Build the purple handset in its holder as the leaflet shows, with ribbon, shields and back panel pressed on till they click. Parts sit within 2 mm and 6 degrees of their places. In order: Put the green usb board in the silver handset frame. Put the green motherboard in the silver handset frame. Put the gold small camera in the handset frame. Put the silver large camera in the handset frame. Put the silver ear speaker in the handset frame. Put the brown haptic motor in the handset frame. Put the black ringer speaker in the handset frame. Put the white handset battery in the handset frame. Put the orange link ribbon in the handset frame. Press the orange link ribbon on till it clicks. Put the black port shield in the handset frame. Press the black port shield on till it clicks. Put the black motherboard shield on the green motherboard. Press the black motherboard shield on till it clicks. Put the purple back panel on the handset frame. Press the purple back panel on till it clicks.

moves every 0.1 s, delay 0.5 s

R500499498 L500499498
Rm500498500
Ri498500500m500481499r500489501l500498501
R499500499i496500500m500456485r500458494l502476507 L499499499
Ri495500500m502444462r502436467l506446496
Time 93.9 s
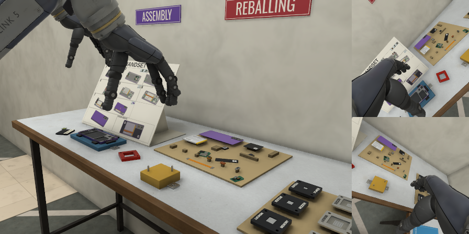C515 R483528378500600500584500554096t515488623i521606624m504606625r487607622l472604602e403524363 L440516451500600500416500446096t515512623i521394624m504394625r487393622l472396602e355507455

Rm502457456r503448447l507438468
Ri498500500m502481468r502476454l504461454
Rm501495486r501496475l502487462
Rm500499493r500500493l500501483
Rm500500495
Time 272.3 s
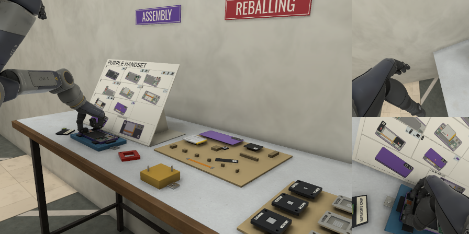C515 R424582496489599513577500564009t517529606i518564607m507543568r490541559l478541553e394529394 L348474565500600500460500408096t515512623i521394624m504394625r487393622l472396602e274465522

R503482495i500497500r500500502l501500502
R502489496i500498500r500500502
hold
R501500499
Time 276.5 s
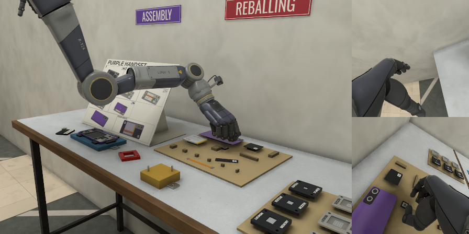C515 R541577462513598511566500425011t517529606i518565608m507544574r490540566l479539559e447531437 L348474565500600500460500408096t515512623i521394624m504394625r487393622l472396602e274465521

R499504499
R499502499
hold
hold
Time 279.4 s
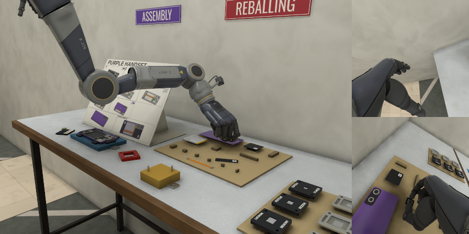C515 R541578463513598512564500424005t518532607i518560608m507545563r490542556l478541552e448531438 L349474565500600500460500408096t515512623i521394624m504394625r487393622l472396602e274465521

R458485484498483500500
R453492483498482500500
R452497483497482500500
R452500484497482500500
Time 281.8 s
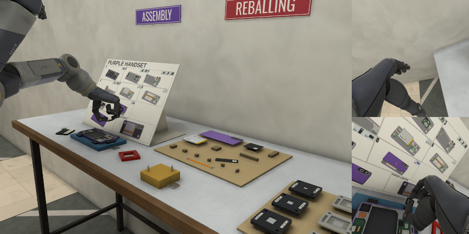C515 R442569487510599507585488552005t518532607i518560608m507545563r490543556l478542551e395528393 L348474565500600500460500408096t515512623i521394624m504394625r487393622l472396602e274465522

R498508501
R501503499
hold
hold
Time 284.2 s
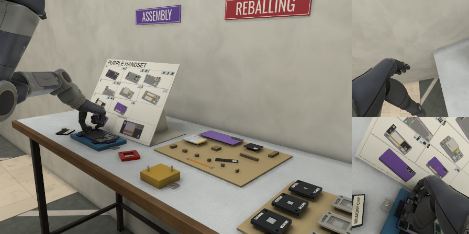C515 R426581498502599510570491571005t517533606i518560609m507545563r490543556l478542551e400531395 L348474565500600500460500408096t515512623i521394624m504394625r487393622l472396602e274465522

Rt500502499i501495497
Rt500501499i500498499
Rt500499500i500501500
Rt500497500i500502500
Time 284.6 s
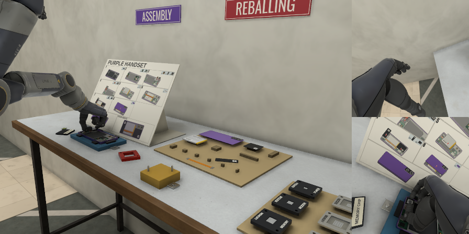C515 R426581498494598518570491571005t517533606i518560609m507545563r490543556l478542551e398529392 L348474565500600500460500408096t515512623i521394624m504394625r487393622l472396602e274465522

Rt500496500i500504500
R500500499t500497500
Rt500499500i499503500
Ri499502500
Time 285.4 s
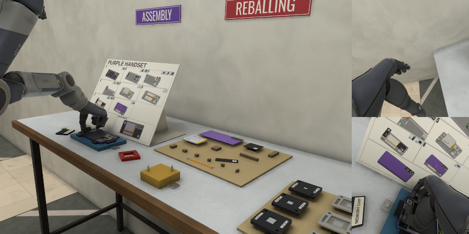C515 R426581498494598518570491571010t517529606i518563608m507545563r490543556l478542551e398529392 L348474565500600500460500408096t515512623i521394624m504394625r487393622l472396602e274465522

R502486498498500503500m500499506r500498504
R504483496497500504500m500498507r500496505l500498505
R505484496496500504500m500499507r500498506l500499504
R503490497497500503500m500500506r500500504
R501496498r500501503l501500502
R501499499r500500502
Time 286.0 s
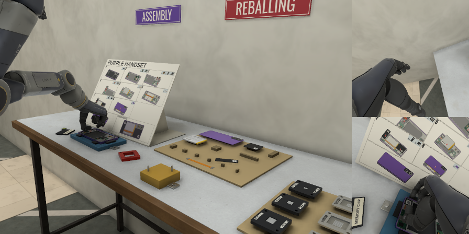C515 R426580498493598517570492571011t517529606i517565608m507545563r490543556l478541552e399529392 L348474565500600500460500408096t515512623i521394624m504394625r487393622l472396602e274465522

Rr500500502l500500502
R502499497t500495500i500504499r500500502l500500502
R510492490t499488501i499512499
R521487482t497483508i498517507
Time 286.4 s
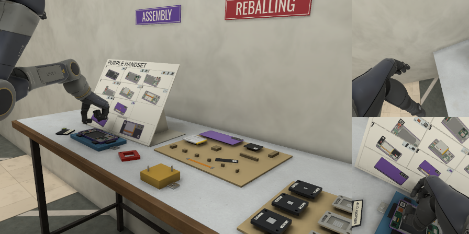C515 R427574497488598513571500571010t517529606i517565608m507543572r490540563l478540557e400531394 L348474565500600500460500408096t515512623i521394624m504394625r487393622l472396602e274465522

R531489473t497487507
R538495467i499507505
R542498464t499497502
R542499464500501500500
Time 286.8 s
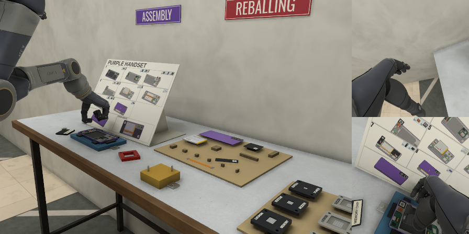C515 R427573497488598512571500571010t517529606i517566608m507543574r490540565l478539558e400531394 L348474565500600500460500408096t515512623i521394624m504394625r487393622l472396602e274465522

R542500464t501499500
R542500465
R542500465
R544500469
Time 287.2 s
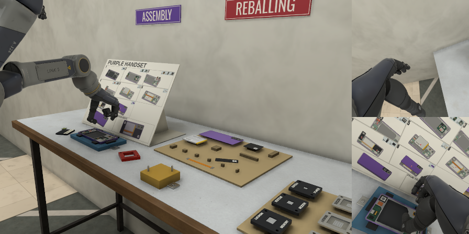C515 R440569486487598512571500571036t515512613i515583615m507543574r490541566l478539559e396527389 L348474565500600500460500408096t515512623i521394624m504394625r487393622l472396602e274465522

R548500479500501499500
R552500491
R552500505
R551500516
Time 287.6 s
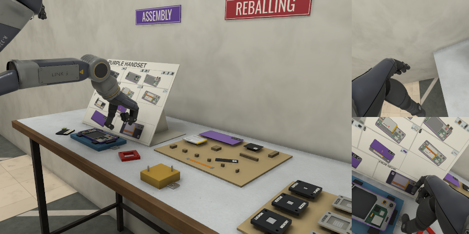C515 R458569471487598513571500570037t515511614i515583614m507543574r490541566l478539559e394526388 L348474565500600500460500408096t515512623i521394624m504394625r487393622l472396602e274465522

R550500520
R549500520500501500500
R548500520
R546501519
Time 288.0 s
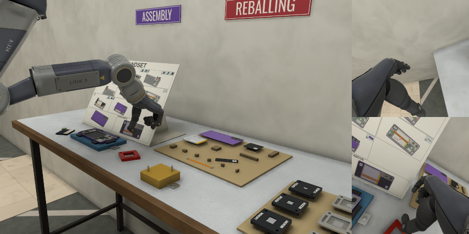C515 R476569462488598513572500570037t515511613i515583614m507543574r490541566l478539559e401533400 L348474565500600500460500408096t515512623i521394624m504394625r487393622l472396602e274465522

R537505515
R527509511
R514509505
R504506501
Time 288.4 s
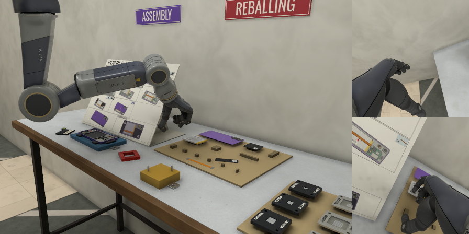C515 R501570470487598513572500570037t515511613i515583614m507543574r490541566l478539559e418538427 L349474566500600500460500408096t515512623i521394624m504394625r487393622l472396602e274465522

R500503499
hold
hold
hold
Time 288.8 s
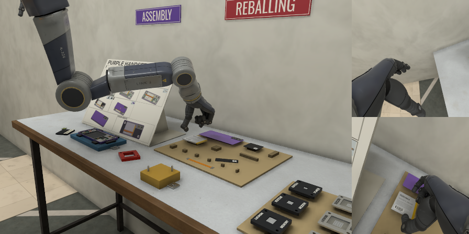C515 R518572477487598513572501570037t515511613i515583614m507543574r490541566l478539559e432534443 L349474565500600500460500408096t515512623i521394624m504394625r487393622l472396602e274465521

R499508499
R497515499
R498516499
R499513499
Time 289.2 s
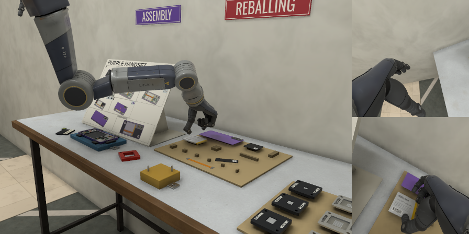C515 R519574477488598513572500569037t515511613i515583614m507543574r490541566l478539559e433534443 L348474565500600500460500408096t515512623i521394624m504394625r487393622l472396602e274465521

R500508499499500499500
R499504499
R499501500
hold
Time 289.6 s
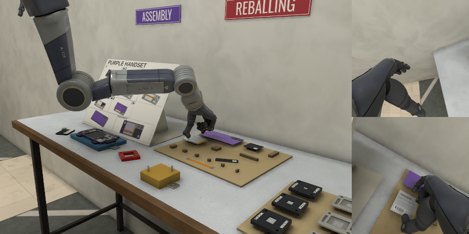C515 R518578477487598513572500569037t515511613i515583614m507543574r490541566l478539559e432535442 L349474565500600500460500408096t515512623i521394624m504394625r487393622l472396602e274465521

hold
Rt500503496i500496494
Rt501505493i501495493
Rt501505494i501495494
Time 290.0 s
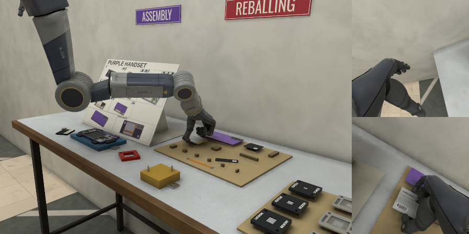C515 R518582477488599512572500569037t515511613i515583614m507543574r490541566l478539559e431535441 L349474565500600500460500408096t515512623i521394624m504394625r487393622l472396602e274465521

Rt500501501i500499501
Rt499502502i500495501m500500499r500500499l501500499
Rt498504502i500493500m500500497r500500497l501500497
Rt499505500
R500499499t500506499m500500497r500500497
R500498498t500507499i501493498m500500497r500500497l500500498
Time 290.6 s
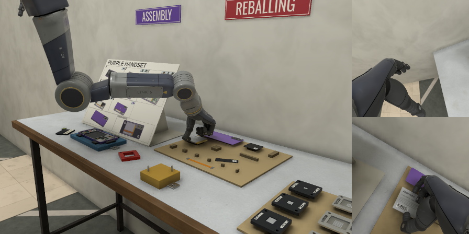C515 R518582478488599512572500569032t516514608i516580608m507543574r490541566l478539559e431535441 L349474565500600500460500408096t515512623i521394624m504394625r487393622l472396602e274465521

R500495499m500500497l500500498
R500492499m500500497r500500497l500500498
R500490500m500500497r500500497l500501498
R500489499
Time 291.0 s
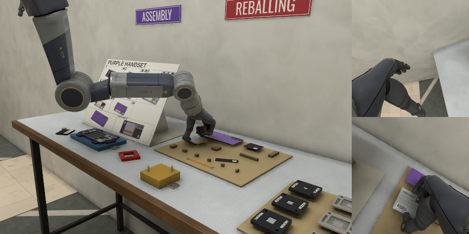C515 R518581478488599512572500569032t515514610i515579610m507543572r490541563l479540557e431535441 L348474565500600500460500408096t515512623i521394624m504394625r487393622l472396602e274465521

R500488499m500500497r500501497l500501498
R500490499
R500494499
Rm500501498r499501499l500501499
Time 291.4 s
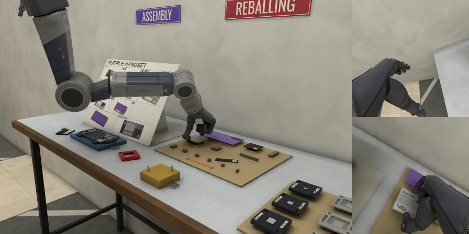C515 R518580477488599512572500569032t515514610i515579610m507543568r490540561l479540555e431535441 L349474565500600500460500408096t515512623i521394624m504394625r487393622l472396602e274465521

hold
hold
R490490494
R478482487
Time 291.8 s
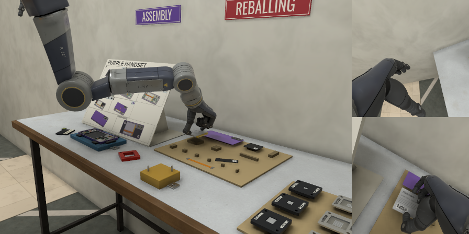C515 R518575477488599512572500569032t515514610i516579610m507544565r491541557l478541552e432535442 L349474565500600500460500408096t515512623i521394624m504394625r487393622l472396602e274465521

R466484479
R458492475499499501500
R454497473498499501500
R454499473
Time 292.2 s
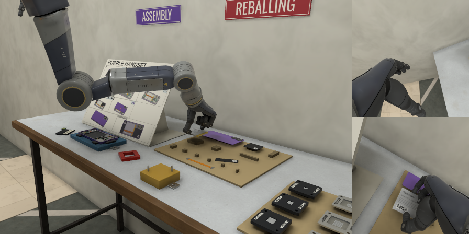C515 R518574477488599512572500569033t515514610i516579610m507545563r490542556l478542552e432535442 L349474565500600500460500408096t515512623i521394624m504394625r487393622l472396602e274465521

R454500473499499500500
R454500476
R452500485499499501500
R450500496
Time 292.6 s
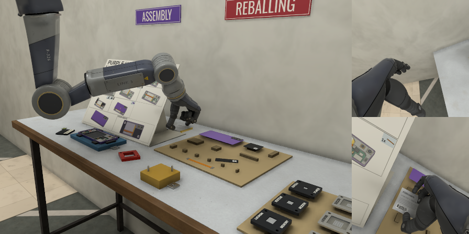C515 R502569468488599511572501570033t515514610i516579610m507545563r490542556l478542551e421538430 L348474565500600500460500408096t515512623i521394624m504394625r487393622l472396602e274465521

R451500511499500501500
R454500522499499500500
R457500528499499500500
R458500530499499501500
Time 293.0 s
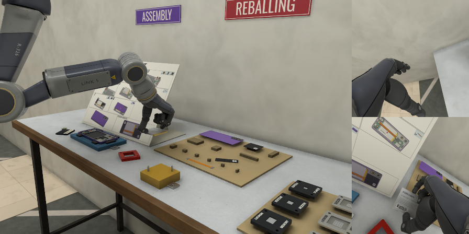C515 R482569458489599509571502570033t515514610i516579610m507545563r490542556l478542551e404535404 L348474565500600500460500408096t515512623i521394624m504394625r487393622l472396602e274465522

R457500530499500501500
R457500530499500500500
R458502529499499500500
R462506527
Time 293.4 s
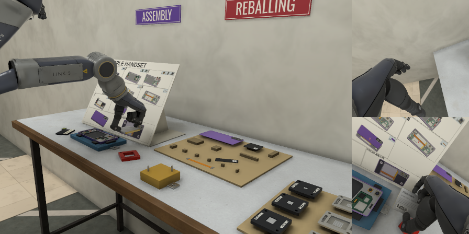C515 R461569464489599507570503571033t515514610i516579610m507545563r490542556l478542551e394525388 L348474565500600500460500408096t515512623i521394624m504394625r487393622l472396602e274465522

R470513521499499501500
R479517514
R490513507500500500500
R497508501
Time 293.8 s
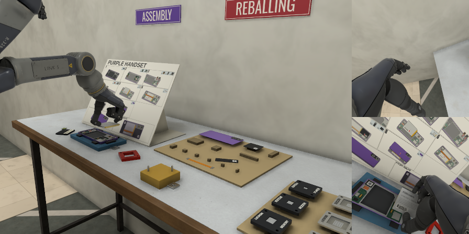C515 R442569477488599505570505571033t515514610i516579610m507545563r490542556l478542551e394524386 L348474565500600500460500408096t515512623i521394624m504394625r487393622l472396602e274465522

hold
hold
hold
hold
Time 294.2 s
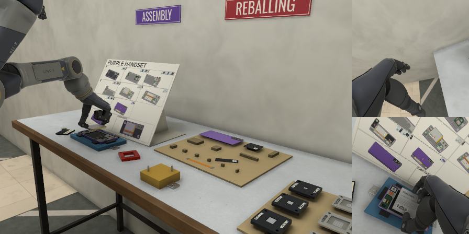C515 R430575486488599503569506572033t515514610i516579610m507545563r490542556l478542551e397527389 L348474566500600500460500408096t515512623i521394624m504394625r487393622l472396602e274465522

R502505499499500500500
R502509498
R501509498499500500500
R500506498
hold
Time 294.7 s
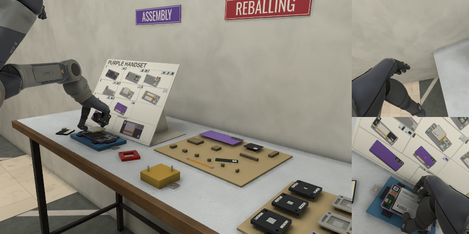C515 R430576486488599503570506572033t515514610i516579610m507545563r490542556l478542551e397527389 L348474565500600500460500408096t515512623i521394624m504394625r487393622l472396602e274465522

R500500500
R500500502
R501500503
hold
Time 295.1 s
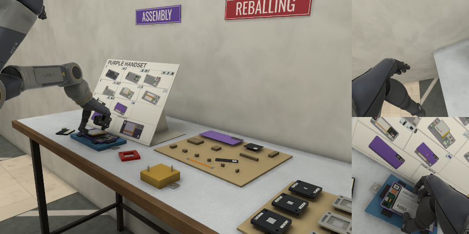C515 R430579486488599502570507572033t515514610i516579610m507545563r490542556l478542551e397528389 L348474565500600500460500408096t515512623i521394624m504394625r487393622l472396602e274465522

R500499501
R500499500501499499500
R500500500502499498500
R499501499503500498500t502509498i500495499r500501499l500500499
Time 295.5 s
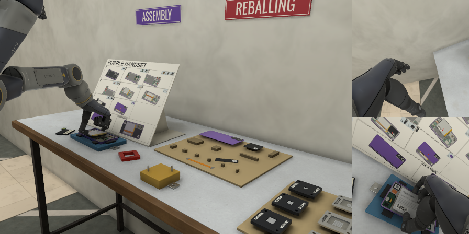C515 R430580486488599502570507572033t515514610i516579610m507545563r490542556l478542551e398528390 L348474565500600500460500408096t515512623i521394624m504394625r487393622l472396602e274465522

R499500498503500498500
hold
hold
hold
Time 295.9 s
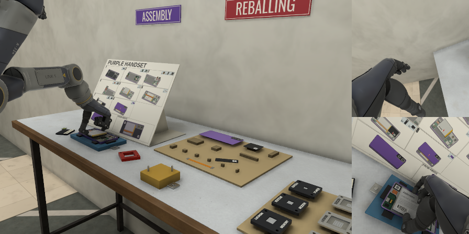C515 R430580487488599502569507572033t514513611i516578609m507545563r490542556l478542551e398528390 L348474565500600500460500408096t515512623i521394624m504394625r487393622l472396602e274465522

Rt501504500i500497500
R500499499t500500501i500499500
Rt500498502i500502502
R500499499t499497504i499503504
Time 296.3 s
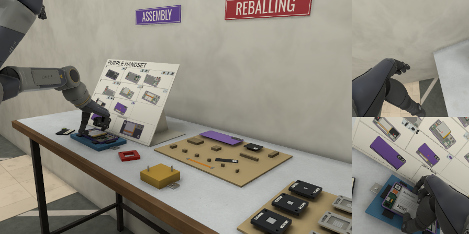C515 R430580487491599505569502572033t514514610i515579610m507545563r490543556l478542551e397527388 L348474565500600500460500408096t515512623i521394624m504394625r487393622l472396602e274465522

R500498499t500498503i500504505m500499502r500499502l500499501
R501496499t501499502m500499506r500499504l501499504
R501494498501500500500t501499501i500503502l500499503
R501491498503500501500m500500505r500500503l500500503
R501488498504500503500m500500505r500500503l500500503
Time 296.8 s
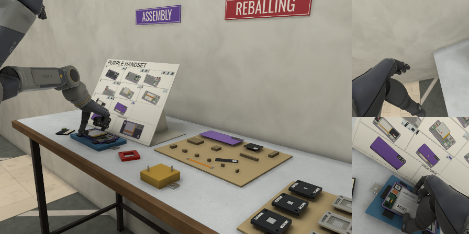C515 R430580487491599505569502572033t514513611i515579610m507545563r490543556l478542551e397527388 L348474565500600500460500408096t515512623i521394624m504394625r487393622l472396602e274465522

R501486499505500504500r500501503
R501491499m499500504r500501503l501498503
Rr500500502l501499503
R500500499501500500500r500500502l501499503
